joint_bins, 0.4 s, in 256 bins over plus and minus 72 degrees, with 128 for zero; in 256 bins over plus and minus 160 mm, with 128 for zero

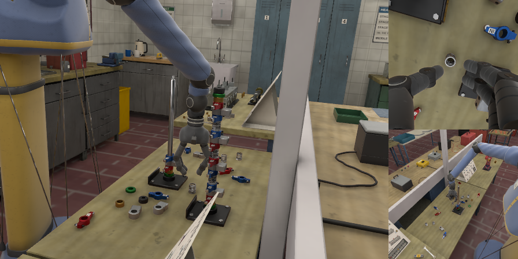R joints 79 49 -120 94 -52 -9 -41, 678 -390 95, -1 2 -100, -99 10 2, 34, tips 0 -29 176, 15 28 178, -15 28 177. Torso joints 906. Base. Camera 651 -1613 602, 2 96 -28, 100 -1 6

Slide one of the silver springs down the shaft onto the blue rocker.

126 126 128 124 129 128 126 61 128 127 128 128 129 129 128 129 128 128 128 128 128
